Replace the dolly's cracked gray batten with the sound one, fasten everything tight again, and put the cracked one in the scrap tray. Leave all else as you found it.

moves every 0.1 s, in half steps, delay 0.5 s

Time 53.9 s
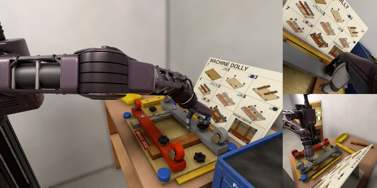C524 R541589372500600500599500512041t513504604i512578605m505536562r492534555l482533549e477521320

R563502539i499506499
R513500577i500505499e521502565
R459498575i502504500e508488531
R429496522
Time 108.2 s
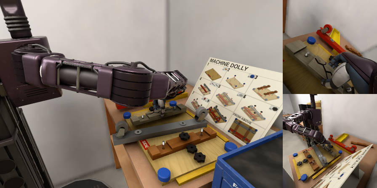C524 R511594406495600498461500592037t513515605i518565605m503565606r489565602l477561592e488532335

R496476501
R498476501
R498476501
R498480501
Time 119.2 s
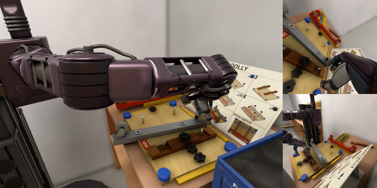C524 R543570356525597503492499600044t513511605i518568605m504568605r490568602l477570592e474519312

hold
R498498501
B501501503
B503504511
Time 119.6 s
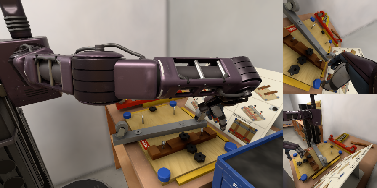C524 R548570349527596504487500599044t513511605i518568605m504568605r490568602l477570592e477520315

B507509523
B511515536
B515520548
B518524558
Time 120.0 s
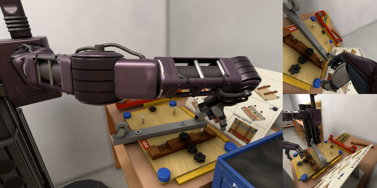C524 R548570349528596503487501599044t513511605i518568605m504568605r490568602l477570592e477520315

B520528567
B521531573
B522533578
B523534581
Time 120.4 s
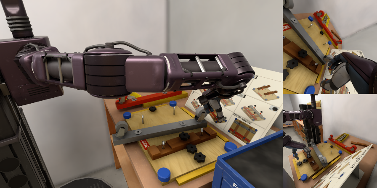C524 R550570362528596505481501598044t513511605i518568605m504568605r490568602l477570592e482520324

B524535583
B523534580
B523533578
B521530572
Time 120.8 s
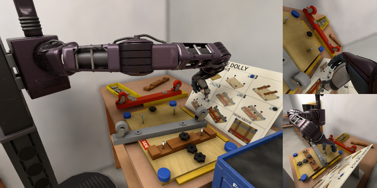C524 R554571407526596509463501593044t513511605i518568605m504568605r490568602l477570592e493520357

B519527565
B516523556
B514519546
B511514535
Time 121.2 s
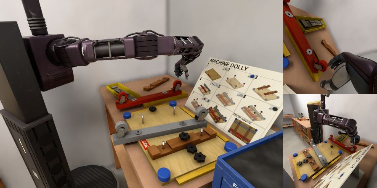C524 R546571464523596515443501582044t513511605i518568605m504568605r490568602l477570592e498520401

B507509521
B502504509
hold
hold
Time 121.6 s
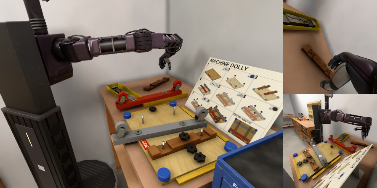C524 R532571504520596519430501571044t513511605i518568605m504568605r490568602l477570592e495520437

hold
hold
R491512506t500494500i500506500m500506500r500506500l499505500
R487530510t500491500i500509500m500509500r500509500l499509499
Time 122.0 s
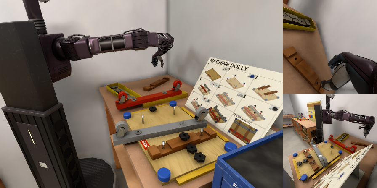C524 R522571524519596520424501564044t513511605i518568605m504568605r490568602l477570592e492520450

R483558511
R482578514
R487592510
R493590505
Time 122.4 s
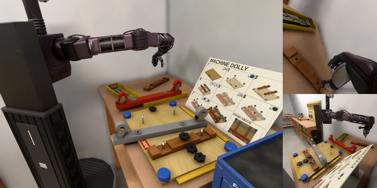C524 R522570523519596521424501565044t513511605i518568605m504568605r490568602l477570592e492520450

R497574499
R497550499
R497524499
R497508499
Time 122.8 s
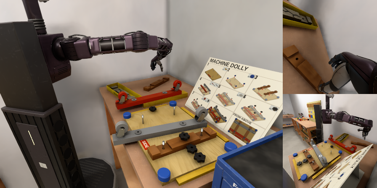C524 R519580525519596521424501565061t513503605i518577605m504576605r490577602l476579590e492523452

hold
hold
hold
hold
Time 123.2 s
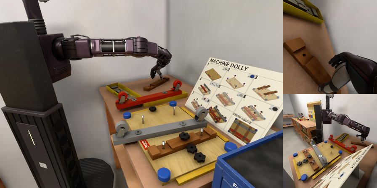C524 R519594526518596521424501564062t513502605i518577605m504577605r490577602l476579590e491529455

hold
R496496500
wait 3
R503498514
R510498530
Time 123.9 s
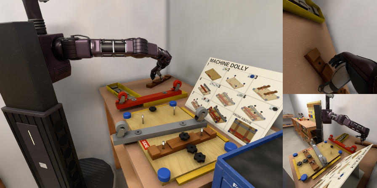C524 R519596525519596521424501565062t513502605i518577605m504577605r490577602l476579590e491530456

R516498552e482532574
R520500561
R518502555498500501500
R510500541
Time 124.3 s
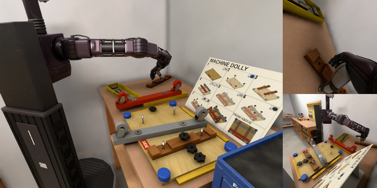C524 R519596525519596521424501564062t513502605i518577605m504577605r490577602l476579590e491529455

R502498521e456524580
Re478510537
hold
hold
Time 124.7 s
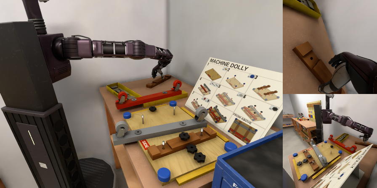C524 R522596535518596521423501564062t513502605i518577605m504577605r490577602l476579590e488534467

hold
hold
hold
hold
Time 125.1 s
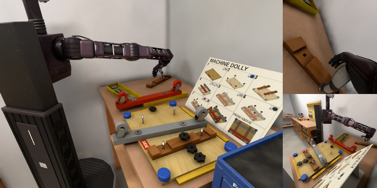C524 R523596539518596520423501564062t513502605i518577605m504577605r490577602l476579590e481539483

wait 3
R495506493e515492468
R490514487502500499500e532488446
R489528483e524500447
R488534485e509516473
R490536491
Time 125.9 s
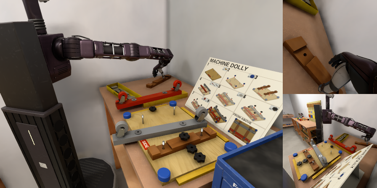C524 R524596539518596520423501564062t513502605i518577605m504577605r490577602l476579590e480539484

R494528496
hold
R496504500
hold
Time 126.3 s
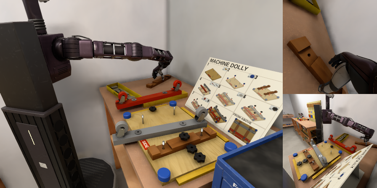C524 R523600537519596521423501564062t513502605i518577605m504577605r490577602l476579590e484537476

hold
hold
Rt500505500i500495500m500495500r500496500l500495501
hold
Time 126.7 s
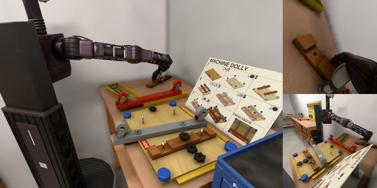C524 R522604536518596521423501564062t513502605i518577605m504577605r490577602l476579590e483541477

Rt500505500i500495500m500495500r500496500l500494501
Rt500504500i500495500m500495500r500496500l500494500
Rt500504500i500495500m500495500r500495500l500495500
Rt500504500i500495500m500495500r500495500l500495500
Rt500504500i500495500m500495500r500495500l500495500
Rt500504500i500495500m500495500r500495500l500495500
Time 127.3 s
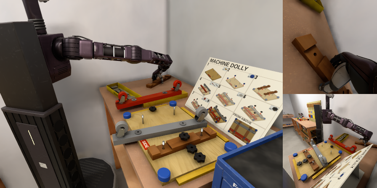C524 R522604537518596521423501564057t513505605i518575605m504574605r490575602l477575591e483541477

Rt500504500i500495500m499500500r500495500l500495500
Rt500499500i500495500m500501500r500495500l500495500
Ri500495500r500499500l500495500
Ri500495500l500495500
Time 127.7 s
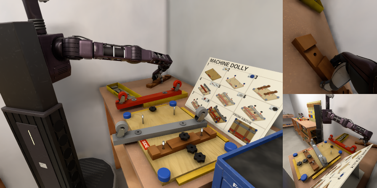C524 R522604537518596521423501564046t513510605i517570605m504567605r490569602l477567592e483541477

Rt500505500i500498500m500498500r500498499l500502500
Rt500515498i500495499m500496499l500504500
Rt501523495i500490498m500494498r500497499
Rt501523495i500488498m500494498
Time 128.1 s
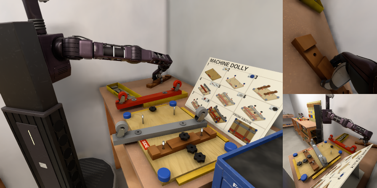C524 R522604537518596521423501564041t513512605i517566605m503566606r490564603l477561592e483541477

R497498499t501523494i500486497m500492498r500496499l500499500
R497494499t501522495
R497490499t500519496i500488498m500493499
R497484499t500515497i500490499m500495499r500497500l500499500
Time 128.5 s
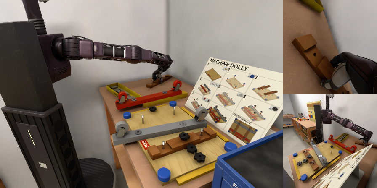C524 R522604536518596521423501564038t513514605i517565605m504564605r490564602l477561592e483541477

R497476499t500516497
R497470499
R497466497
R497470497t500519496i500489498m500494499r501496499
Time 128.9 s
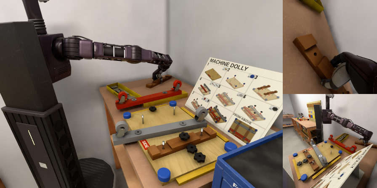C524 R522604536518596521423501564037t513514605i517564605m503564605r489563602l477561592e483541477

R497478497t500521495i500488497
R497488499t500523494i500487497m500493498
hold
hold
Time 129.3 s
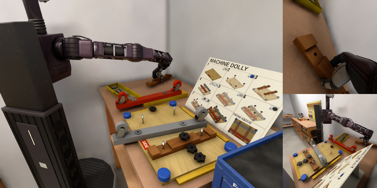C524 R522600537519596521423501564037t513514605i517564605m503564605r489563602l477560592e485539474

hold
R495478498
R495456498
R497422497
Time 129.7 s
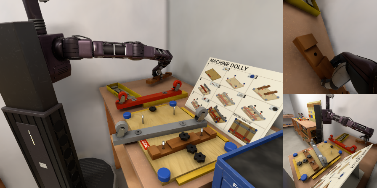C524 R522597536518596521423501564037t513514605i517564605m503563605r490563602l477560592e486536472

R495400498
R484390493
R467400487500498500500
R437430476500492500500
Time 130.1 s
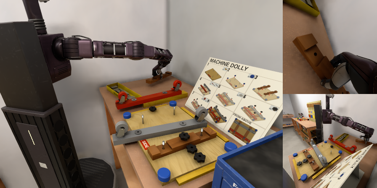C524 R522595537518596521423501564037t513514604i517564605m503563605r490563602l477560592e487535472

R407460466502488499500
R387484459502486499500
R379494456502488499500
R382498457500488500500
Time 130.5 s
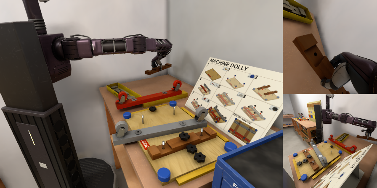C524 R521578536519596521423501564037t513514604i517564605m503563605r490563602l477560592e489527465

R389500460500488500500
R413500470501490502500
R437500478501492502500
R465500488
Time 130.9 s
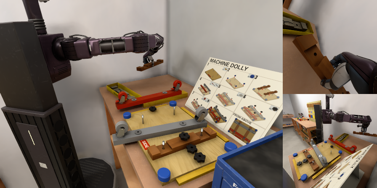C524 R504570530518596523419501559037t513514604i517564605m503563605r490563602l477560592e492523449

hold
hold
hold
hold
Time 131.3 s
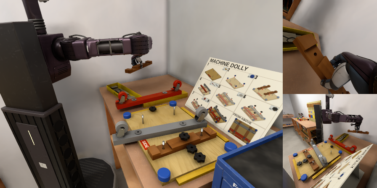C524 R485570523517596524416502553037t513514604i517564605m503563605r490563602l477560592e492523438

hold
hold
R498500501t499523495
hold
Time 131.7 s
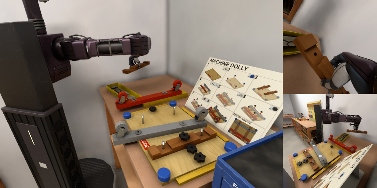C524 R482571522516596524415501552037t513514604i517564605m503563605r490563602l477560592e492523436

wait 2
B500500499
B498498494
B494493483
B490488470
R501498493500500500500 B485483457
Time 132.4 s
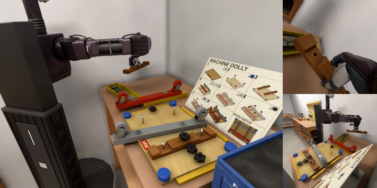C524 R483571523516596524415501552037t513514605i517563605m503563605r490563602l477560592e492523437

B481479447
B478475437
B476473430
B473471424
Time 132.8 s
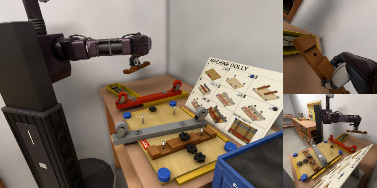C524 R483571521516596524415501553037t513514605i517563605m503563605r490563602l477560592e492523433

B471470420
B471469418
B471470419
B472470420
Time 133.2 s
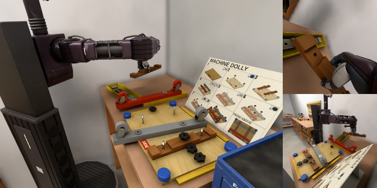C524 R500571492520596521424501565037t512514605i517563605m503563605r490563602l477560592e495523406

B474472426
B476474433
B479477441
B483481451
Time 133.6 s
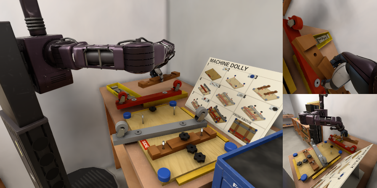C524 R516571447524596516441501581037t512514605i517563605m503563605r490563602l477560592e491523364

R498498505 B487485462
B491490474
Rt501524494m501494499r500497500 B496495487
hold
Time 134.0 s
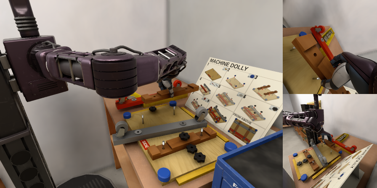C524 R520571406527596511457501590037t512514605i517563605m503563605r490563602l477560592e479523326

hold
hold
hold
hold
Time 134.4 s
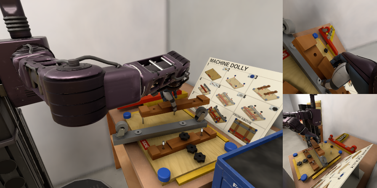C524 R518571376528596508470501596037t512514605i517563605m503563605r490563602l477560592e469523306

hold
hold
R493500516500498500500
R485502532
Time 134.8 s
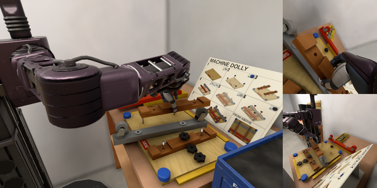C524 R519571376528596507471501596037t513514605i518563605m504564606r490563603l477560592e468523306

R475504555499494498500
R467506573501492497500
R461508591501490497500
R457512597501490497500
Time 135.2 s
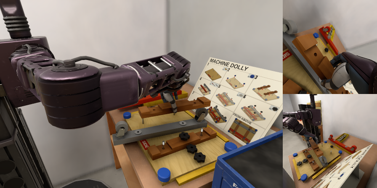C524 R519571376528596507471501596037t513514605i518563605m504564606r490563603l477560592e468523305

R460520594501490497500
R465530579501492497500
R476548553501494497500e527506535
R486560529
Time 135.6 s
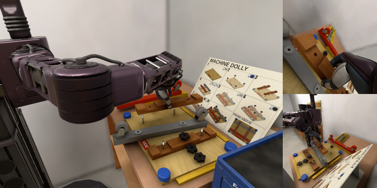C524 R514572386529595509467501594037t513514605i518563605m504564606r490563603l477560592e472523308

R494558511
R495544504
R496522501500498500500t502523494m500493498r500495499
R496508500
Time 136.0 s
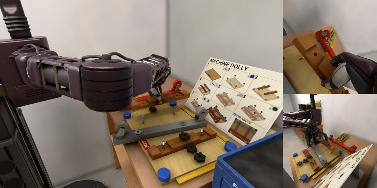C524 R508577403529595510462502592037t513514605i518563605m504564606r490563603l477560592e479524317

R498498501
hold
hold
R498498501
